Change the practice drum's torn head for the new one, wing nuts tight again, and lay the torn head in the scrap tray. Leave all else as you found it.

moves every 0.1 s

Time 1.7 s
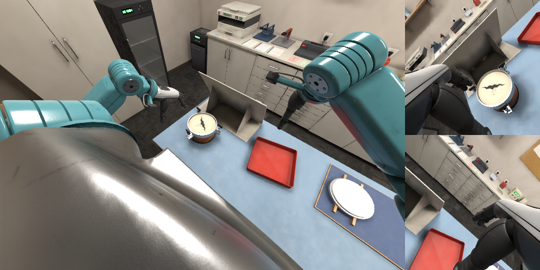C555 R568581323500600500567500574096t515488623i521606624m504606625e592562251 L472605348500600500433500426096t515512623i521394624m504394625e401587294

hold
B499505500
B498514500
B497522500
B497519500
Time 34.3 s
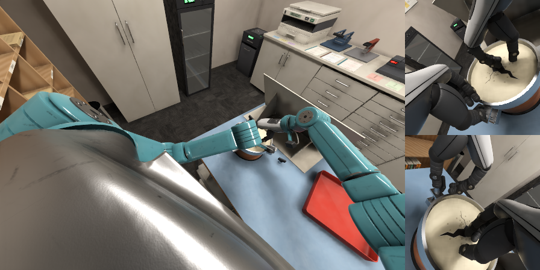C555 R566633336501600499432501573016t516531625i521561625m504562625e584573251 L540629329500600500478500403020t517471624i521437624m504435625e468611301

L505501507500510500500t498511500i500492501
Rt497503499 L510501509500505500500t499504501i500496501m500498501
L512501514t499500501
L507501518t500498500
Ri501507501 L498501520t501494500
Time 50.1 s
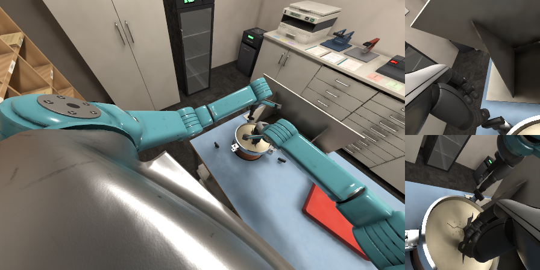C555 R561633333499600501529500596012t520534624i521560625m505562625e587580244 L561628373501600500472501404024t521470624i521431626m504431626e487592322

Rt495497501i501506502 L490504481t492501500
R501515497t495496501i501507502m499502501 L502504479t493505501
Rt495496501 L512503483t495507501
Rt494495501 L520502490t498508501
Ri500508502 L522501499t501507501
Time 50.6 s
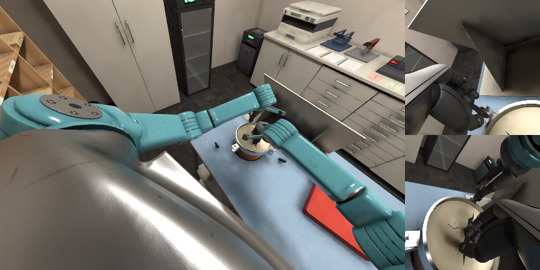C555 R561633333499600501529499596012t518534624i521561625m504562625e588580244 L564629366500600500472500404029t509475624i521431626m504431626e487594320

Rt493494501 L520501509t504505501
L513501517t506502501
Rt494493501 L503501521t507498501
Rt494492501 L492501521t505495500
Rt494492501i501508501 L484501517t503492499
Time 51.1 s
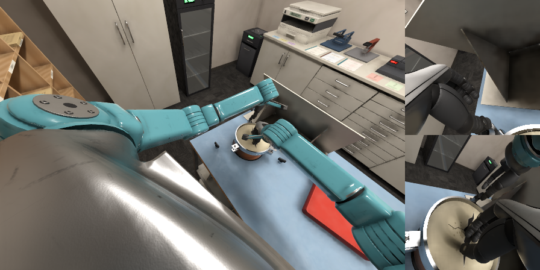C555 R560633333499600501529499596013t515533624i521561626m504562625e587580244 L566629373500600500472500404037t519483625i521431626m504431626e492589321

Rt494492501 L479501508t500490499
Rt494492501i501509501 L477502497t496491499
Rt494491501m501502501 L482503486t493496499
L493504479t492501500
L505503480t494504500
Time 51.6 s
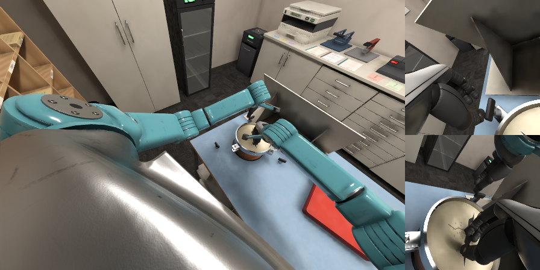C555 R560633333499600501529500596016t514532624i521564625m505562625e588580244 L559628368500600500472500404022t514468623i521431626m504431626e484594321

Ri500505502 L515503487t496507501
Rt496491502 L516502495t499508501
L511501498t502507502
Ri501505502m499502501 Lt505506502
Rt498492502 Lt507503501
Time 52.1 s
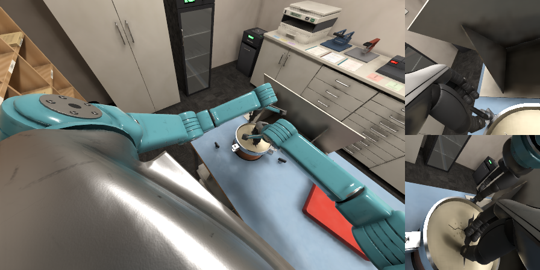C555 R560633333499600501529499596017t513531624i521563626m504563626e587580244 L564628366500600500472500404032t510478625i521431626m504431626e488594319

Ri501504502 Lt507501500
Ri500504501 Lt507499500
Rt498492501 Lt506498500
hold
Rt499492501 Lt500498500
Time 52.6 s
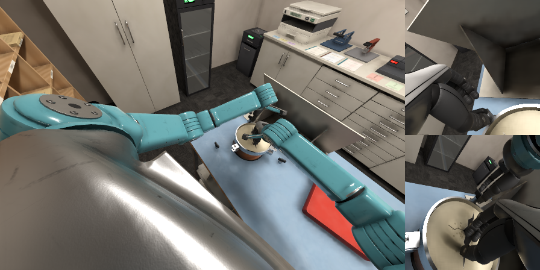C555 R560633333499600501529499596017t514531624i521563626m504563626e587580244 L564628366500600500472500404031t518477625i521431626m504431626e488594319

Ri500504500m501500500 Lt498498500
Rm501500500
Rt500492501
L506502503
Rt500492502i500502501m499499500 L511502506
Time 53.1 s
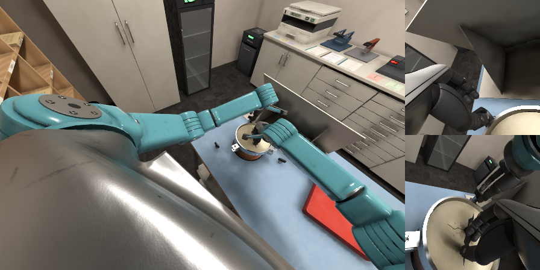C555 R560633333499600501529500596018t514531624i521564625m505563625e587580244 L565629366500600500472500404030t516476625i521431626m504431626e489593319

L512501511
L509501516
Ri500501501 L501501518
L492500516
Rt501492502 L484500511e485503508
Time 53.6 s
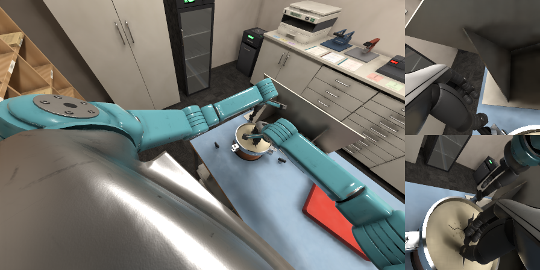C555 R560633333499600501529500596017t514531624i521563626m504562625e587580244 L565628374500600500472500404030t516476625i521431626m504431626e492589321

Ri499501500 L481501504e480507506
Rt501493501 L483502495
L487501488
L495501484
L503501483
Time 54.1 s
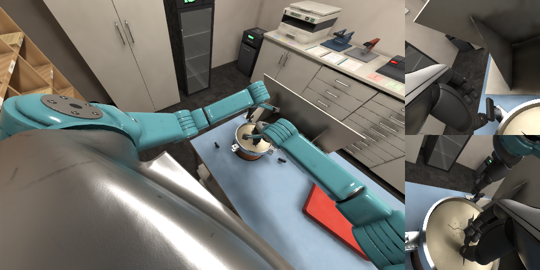C555 R560633333499600501529500596017t514531624i521563625m504562625e587580244 L559629369500600500472500404029t516476625i521431626m504431626e484594321

Rt502493502i500501500 L512501487
Ri500500501m501500500 L516501494
Ri500499500 L513501499
Rt502493502i500499500
hold
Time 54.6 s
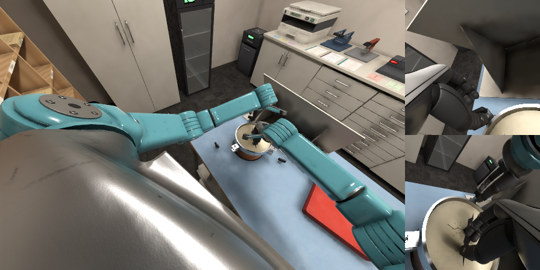C555 R560633333499600500529500596016t515531625i521563626m505562625e587580244 L564629366500600500472500404029t516476625i521431626m504431626e488593319

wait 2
Rm499500500
L501502502
Ri500499500
Rt502493501
hold
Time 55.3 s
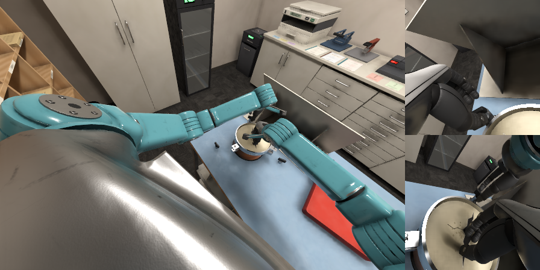C555 R560633333499600500529500596016t515531624i521563626m504562625e587580245 L564629366500600500472500404030t516476625i521431626m504431626e488593319

hold
hold
Ri500499500
Rt502495502 L499501500500503500500t500495500i500505500m500505500
L496500496500510500500t500494500i500506500
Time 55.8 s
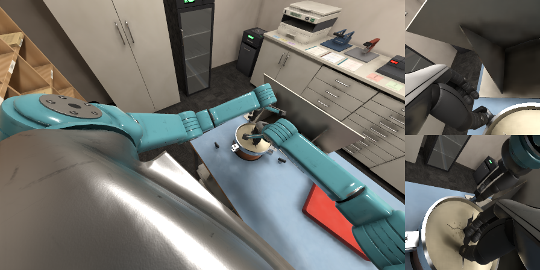C555 R560633333499600501529500596017t515531624i521563626m504562625e587580244 L564629366500600500469500405025t516474625i521433626m504433626e488594320

L494500494500513500500t499494500i500506500m500506500
L496500496500509500500t499495500i500506500m500506500
Ri499498499 L499501499t500495500i500506500m500506500
Lt500495500i500506500m500506500
L500501501499498500500t500494500i500506500m500506500
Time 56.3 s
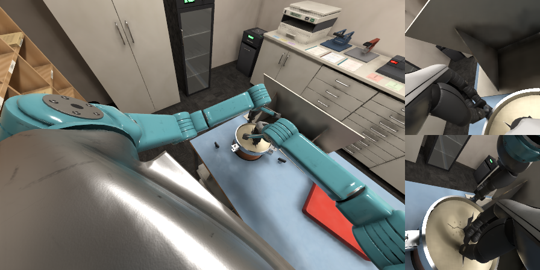C555 R561633333499600500529501596014t516532625i520561625m504562625e587580245 L562629364500600500459500409008t515466625i521442626m504442626e483595321

Rt501493501i500501500 L501501502499494500500t500494500i500506500m500506500
L501501502500490500500t500494499i500502499m500501499
L501502501500488501500t501492497i499506497m501503498
L501499500500489500500t502482493i499512495m501506497
Ri501501501 L500493501500494500500t503475488i498518492m501510495
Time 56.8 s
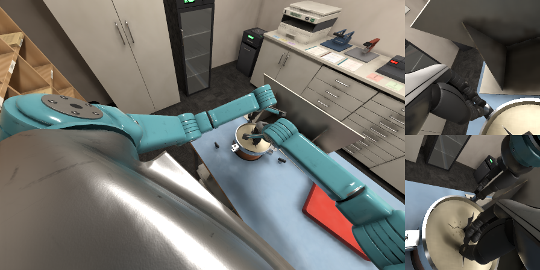C555 R561633333499600500529501596015t516532624i521561625m504562625e587580245 L562628364500600500475500403003t515462624i521445626m504444626e487595319

Rm501501501 L499487501i499518492
Rt500493502 L494483500t503475489i500518492e495496508
L484485499i500519492e484500511
Ri500502501 L468493497501499500500t502475489i495516493e469508508
R501513497 L454503495502499500500
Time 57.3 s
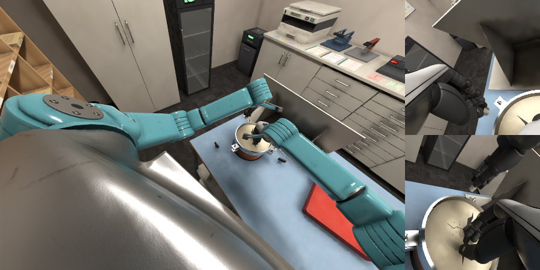C555 R561633333499600500529500596015t516532624i521561625m505562625e587580244 L552622363501600502476502403002t514463624i525448625m505444626e480595322

R500505497t499493501i500503500m500502500 L444510494502499500500
R500497497e504496500 L446521494502499500500t506474489m500511495
R501486498e506491501 L462538495502499500500
R501476499t499500500m499500500 L480550496
R500474500t500505499i500499500m499499500 L493551498501499500500
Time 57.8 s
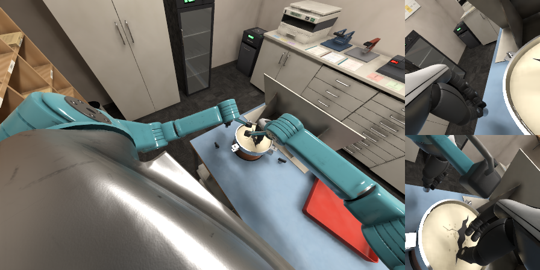C555 R561626332500600499529501596023t515526625i521564625m504564625e589577244 L533638360501600505477505403002t513463624i521447625m504444625e457604317

R500480500 L499543499
R500489500t500504499m500499500 L500532500t507474489
Ri500499500 L499521500
R500500500 L500510500
Rt500501500
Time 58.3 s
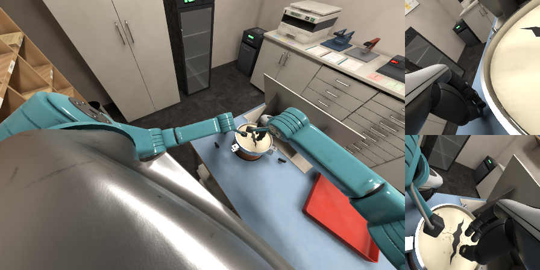C555 R561622332500600499529501596017t515531624i521562625m504562625e590575245 L533650360501600506478506403002t514463624i521447625m504444625e456606312

hold
hold
Lt505484494i499510496m500506497
Lt501497499i500502499m500501499
Lt500501500i500499500m500499500
Lt500501500i500499500m500498500
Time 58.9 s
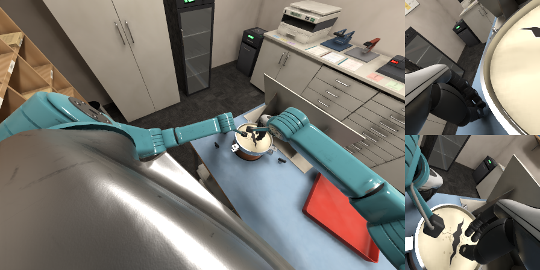C555 R561622332500600499529501596016t515531624i521562625m504562625e590575245 L533650360501600506478506403005t513465624i522445626m504443626e456606312

Lt500502500i500498500m500498500
Lt500502500i500498500m500497500
Lt501505500i500493500m500495500
Lt501504500m500496500
Lt501502500
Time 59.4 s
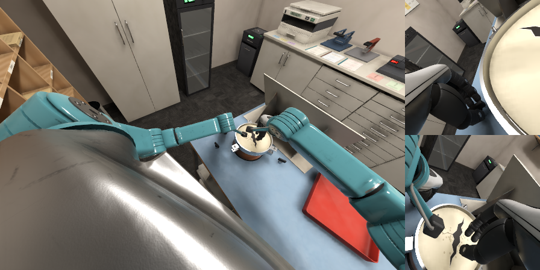C555 R561622332500600499529501596016t515531624i521562625m504562625e590575245 L533651360501600506478506403016t514469624i522438626m504438625e456606312

Lt501500500i499499500
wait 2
R502499496 L500495500500501500500
R508496488500502500500 L500481500500502499500
R512495481502509502500 L499466501500507497500e488492513
R513497478505523506500 L498455501498516492500e474485520
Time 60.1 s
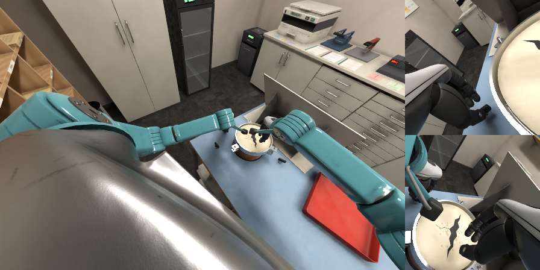C555 R563621328499600500534500594016t515531624i521562625m504562625e594576241 L533643360504600506473506404016t515469624i521438626m504438625e453605315

R512500479508534508500 L501451502496525489500
R512501480510539507500e498520485 L508450502494529487500
R512502479511540506500e493520488 L519458503493529487500
R511503479512540505500e488521491 L530476505493527489500
R509505482511537503500e484521495 L532494505494522491500
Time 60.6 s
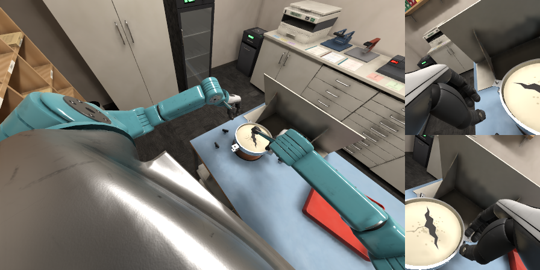C555 R569621317493597522585494552016t515531624i521562625m504562625e592586233 L540622361523597490434508426016t515469624i521438626m504438625e445594326

R505510487509529501500e484517498 L524508504495515494500
R503512493506519500500 L514512503497508496500
R501508497502509499500 L506508501
R500503499500503499500 L502503500500501499500
hold
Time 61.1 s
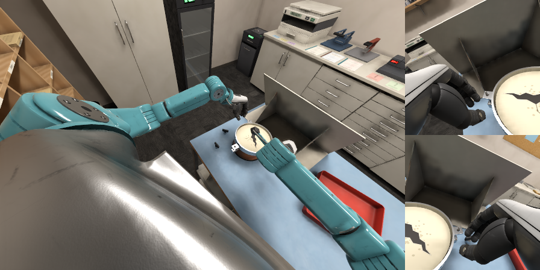C555 R571625314501595532597491523016t515531624i521562625m504562625e587591233 L547625361526595482424509436016t515469624i521438626m504438625e450594328

hold
hold
hold
L500500499
L500499498
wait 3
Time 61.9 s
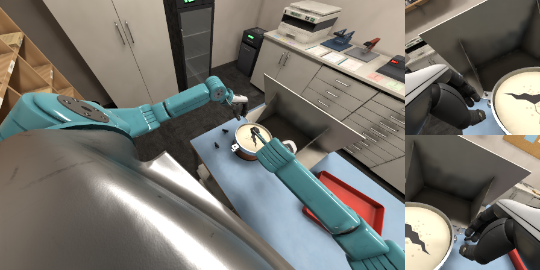C555 R571625314501595532597491523016t515531624i521562625m504562625e587591233 L547625361526595482424509436016t515469624i521438626m504438625e450594328

R499511501 L500511499
R498521502 L501521498500501500500
R497524502500501501500 L502524497
R498520503 L502520497
R496512507 L504512493
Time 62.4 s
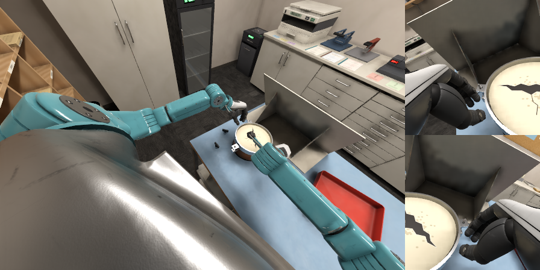C555 R571633315501595532597492523016t515531624i521562625m504562625e584594232 L548633360526595481423509437016t515469624i521438626m504438625e450596325

R494504511 L506504490
R496500509 L504500492
L502500495
Li501500500
Rt503499500 Lt503501501
hold
R498497503t504499501 L502498496t504502501
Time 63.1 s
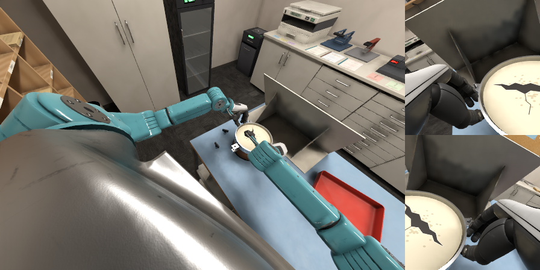C555 R570634317501595531597492522016t513532624i521562625m504562625e582594234 L549634358526595482424509436015t513467624i520437626m504438625e451597324

R498493503 L502494496i502501499
R498487503501499500500t505499501i501500500 L503488496t505502500
R498481503e505492506 L502482496i501502499
R499477501501498500500 L502478492499500500500t505502500
R502475496501497500500t506499500i501500500 L502477486499498500500
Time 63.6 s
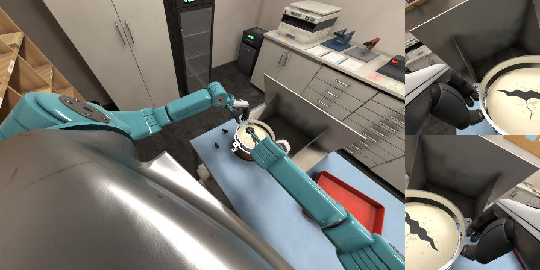C555 R570628317501595531597491523016t513532624i521563625m504562625e584592235 L549628358526595483424509436016t514468624i521437625m504438625e450596326

R506480484501494501500 L503482471499495499500
R511488469501490501500i501499500 L503490453499492499500t505502501i501502500
R515495456501487500500t507498501e536498452 L504497437499489500500
R517498448501485500500e539494441 L505500427499487500500i501503500
R518500445501484501500e537488433 L506500422499486499500
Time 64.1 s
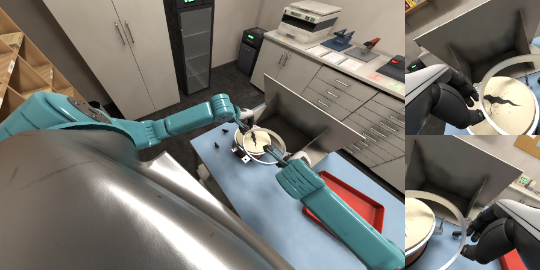C555 R577623299496595531592491539016t514532624i521563626m504562625e599590216 L549623335528595488436509424016t514469624i521437625m504438625e451604316

R518500444501484501500t507498501i501498500e532482428 L506500420499485499500
R517504447500484501500t508498501 L506504422498485499500t505502500i500502500
R515513452500483501500 L505513426498485499500
R511528467501483501500t508498500 L503528441499486499500e508514451
R506545488501484501500 L500545463499486499500t506501501e496508463
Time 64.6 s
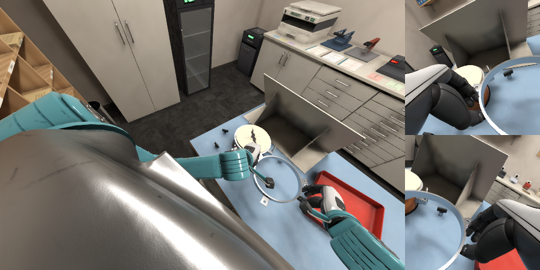C555 R587629273488595529577491563016t514532625i522563626m504562625e610579181 L550629301531595496460509409016t514469624i521438626m504438625e458615290

R503552504501485502500i500498499 L499552480499487499500e492505472
R500549509501487502500t508498500 L499549487499489499500i501501499e494503478
R498539507501491501500 L500539490500493499500t507501500
R496528504501495501500 L501529493500496499500
R495517503t509499501 L503518496499499499500
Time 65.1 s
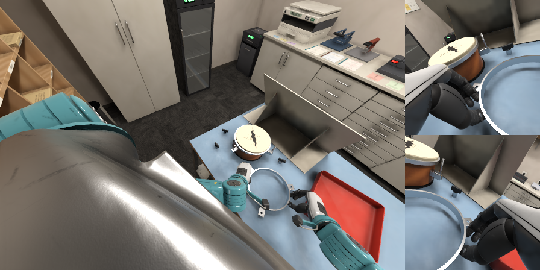C555 R590652274483595526565491576016t514531624i521562625m504562625e608583179 L549652295531595501476509403016t514469624i522438625m504438625e455617280

R494508503
hold
L503499497t507501501
Ri500499500
R495500502t509496500i500502500m500503500 L503499498t507504501i500498500m500497500
R500500499t510495500i500503500m500504500 L498499500t507505500m500496500
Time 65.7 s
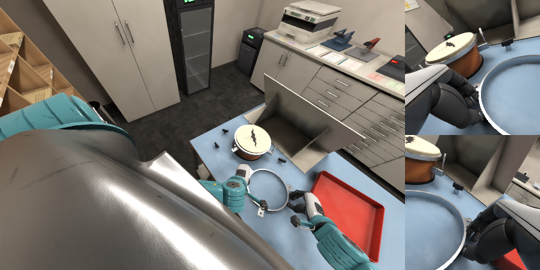C555 R590654274483595526564491576017t515531624i521563625m504563625e607584179 L548654295531595501476509403017t515469624i521437625m504436625e454617280

R505498497i500504499m500505500 L493498503t507506500i500497500
R506492497t508495500i500503500 L493492503t507505500m500499500
R503483498i500501500m500501500 L496484502t504503500
R502472497499502500500t500499500m500499500e509484496 L498473503500501501500
R501463495499504499500t497500500e510481496 L499463506500503501500t499500500e505499511
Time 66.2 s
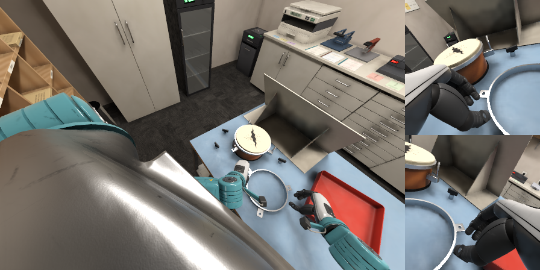C555 R592645273482595526566491575026t523525624i521566625m504566625e610580177 L546645297532595500474508404025t521475624i522434625m504434625e452617281

R498453495499509499500t493502500 L501453512500508501500t495498500e509498521
R492449498498513500500t493503500 L503449520500513502500t494497500e512496529
R486458515498515500500 L503459540500516502500e506491542
R482473535498516499500 L502473559500516502500e496484552
R478487549498517499500 L500487572500517501500e487478556
